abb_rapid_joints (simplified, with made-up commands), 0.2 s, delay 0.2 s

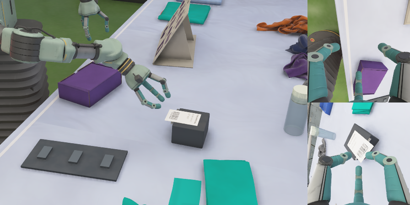R joints 99 55 -113 88 -151 59 61, 694 -447 933, 73 -26 -63, -60 21 -77, 38, tips 0 -27 146, 23 13 147, -23 13 146. L joints 104 34 -95 122 -121 103 66, 441 117 959, 17 0 -99, 97 18 17, 99, tips 0 58 147, 50 -29 147, -50 -29 147. Torso joints 308. Base. Camera 548 -1679 1656, 8 86 -51, 100 -8 3
T_ROB_R: MoveAbsJ [99.1,54.7,-113.2,87.9,-151.3,58.8,61.2], v10, fine, tool0;
T_ROB_R: g_MoveTo 37.8;
T_ROB_R: Set_thumb [0.0,-27.1,146.4];
T_ROB_R: Set_index [23.3,13.4,146.9];
T_ROB_R: Set_middle [-23.2,13.3,146.4];
T_ROB_L: MoveAbsJ [104.0,33.7,-95.2,121.7,-121.1,103.1,65.8], v10, fine, tool0;
T_ROB_L: g_MoveTo 99.5;
T_ROB_L: Set_thumb [0.0,58.2,147.0];
T_ROB_L: Set_index [49.7,-28.6,146.9];
T_ROB_L: Set_middle [-49.8,-29.0,146.8];
Set_torso [307.5];
Set_base [0.0,0.0,0.0];

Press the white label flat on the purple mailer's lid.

T_ROB_R: MoveAbsJ [92.2,54.2,-112.8,86.9,-161.9,55.2,71.7], v150, fine, tool0;
T_ROB_R: g_MoveTo 38.2;
T_ROB_R: Set_thumb [0.0,-26.6,146.6];
T_ROB_R: Set_index [23.4,14.0,146.9];
T_ROB_R: Set_middle [-23.4,13.8,147.1];
T_ROB_L: MoveAbsJ [103.9,33.7,-95.3,121.8,-121.2,103.1,65.9], v10, fine, tool0;
T_ROB_L: g_MoveTo 99.8;
T_ROB_L: Set_thumb [0.0,58.1,147.1];
T_ROB_L: Set_index [50.5,-28.4,146.9];
T_ROB_L: Set_middle [-50.1,-29.1,146.8];
Set_torso [308.6];
Set_base [-0.1,0.0,0.0];
